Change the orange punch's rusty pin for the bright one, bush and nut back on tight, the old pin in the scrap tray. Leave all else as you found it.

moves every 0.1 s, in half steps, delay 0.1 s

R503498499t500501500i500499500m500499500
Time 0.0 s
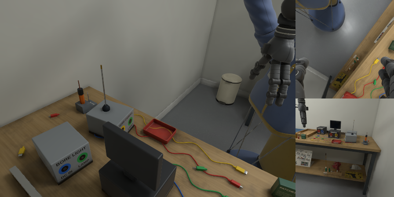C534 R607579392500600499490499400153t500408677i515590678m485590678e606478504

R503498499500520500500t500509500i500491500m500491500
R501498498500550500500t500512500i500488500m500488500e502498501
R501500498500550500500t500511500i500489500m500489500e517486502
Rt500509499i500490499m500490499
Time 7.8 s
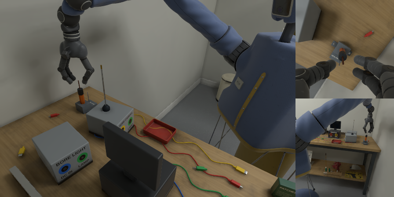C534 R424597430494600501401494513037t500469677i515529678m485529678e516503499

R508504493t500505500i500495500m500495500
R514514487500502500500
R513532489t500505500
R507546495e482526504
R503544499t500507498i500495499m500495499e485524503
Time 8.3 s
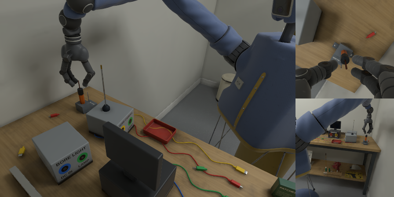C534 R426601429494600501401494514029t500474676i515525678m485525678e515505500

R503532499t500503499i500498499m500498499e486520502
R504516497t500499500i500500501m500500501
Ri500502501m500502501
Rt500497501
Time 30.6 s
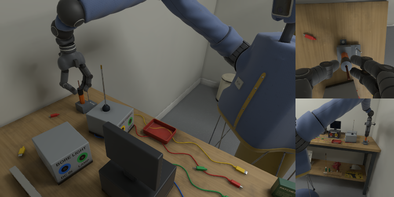C534 R424608428504600503576495565023t500477676i515521678m485523678e514505487

R502498501503606499500
R503498499500602500500i500501501
R503498499500596500500
R504496502500592500500
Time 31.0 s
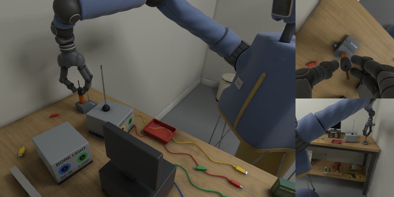C534 R424608429506600499600494492024t500476676i515523678m485523678e509513494

R504498500502590501500e487526520
R504498500502590501500
R506498501500592500500e491518522
R504498502500592500500
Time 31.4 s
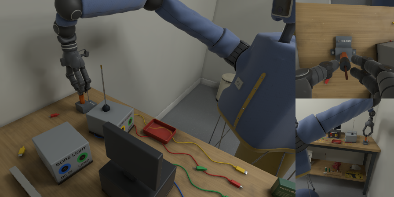C534 R424608429504600496572494430024t500476676i515523679m485523678e507519501

R504496500500590500500e493514521
R505498498500590500500
R505496498500590500500e497512519
R507498499500590500500
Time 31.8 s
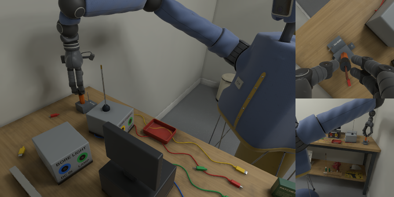C534 R425608430501600494511494401024t500476676i515523679m485523678e506521507

R505496498502592501500e498508508
R506498496502590501500e500504504
R506496496499592502500e498502504
R505498496499592502500e498504499
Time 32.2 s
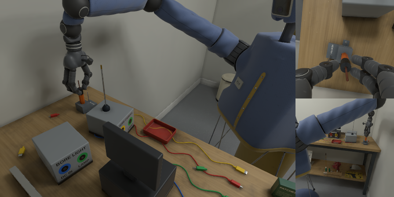C534 R425608429497600495446494416024t500476676i515523679m485523678e506521509

R504498497500590500500e498502490
R505498496500592500500t500502501i500497500m500498500e497500485
R505496496502594501500t500502500i500496499m500497499e498496481
R505496496502594501500i500498500m500498500e500494478
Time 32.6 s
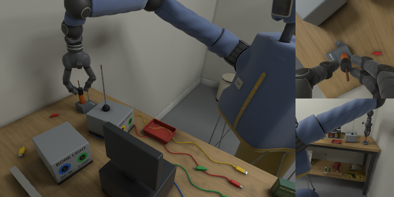C534 R425608429495600498405494470023t500477677i515522679m485522678e506520509

R503496495500576500500t500503499i500496499m500497499e500496478
R502496496500540500500t500502500i500497500m500498500
Rt500504500i500495500m500495500
Ri500495500
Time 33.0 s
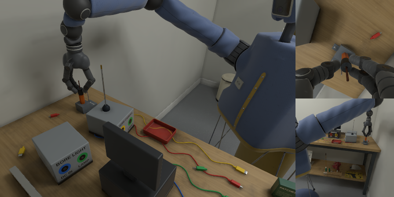C534 R426608429495600501401495514017t500480676i515518678m485520678e507519505

Rt500499500i500495500m500501500
Rt500503499i500498499m500498499
Rt500508497i500496498m500494498
Rt500510496i500494497m500492497
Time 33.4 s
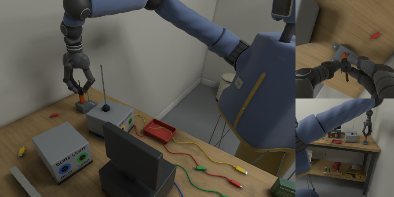C534 R426607429495600501401495514015t500480676i515515678m485519678e507519505

R503498499499482502500t500509497e504492497
R504496502500442500500m500492497
R504496502500412500500i500494498e511482505
R501498503500402500500t500509496i500493497m500491497
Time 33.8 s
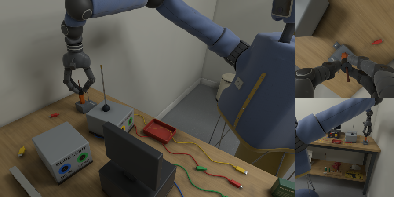C534 R426608429495600499401495485011t500482676i515514677m485518678e508516506

R501496503500402500500t500511496i500492497m500490497e510482498
R499496502498400499500t500512495
R499496502498400499500e509482487
R497496501500400500500
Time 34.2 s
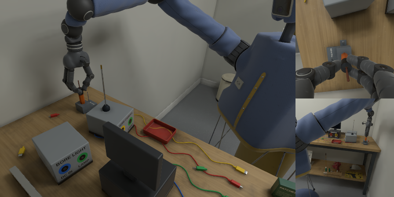C534 R425608430497600495437494422011t500482676i515513677m485517678e511511507

R498496499500402500500
R498496499500402500500e510480467
R496498498500400500500
R497496496500398500500e513476453
